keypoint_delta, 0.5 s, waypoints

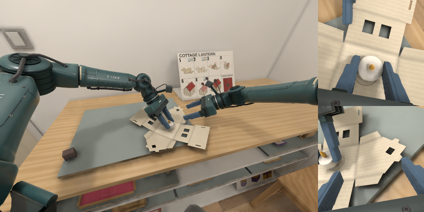R 138 329 436, -80 55 24, 32 6 95, 92. L 45 344 371, 55 79 -26, -43 0 -90, 35. Base. Camera 394, 0 56 83, 100 0 0

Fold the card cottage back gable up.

R496515494502502517506501500 L496510503502500505498500497 B500500500
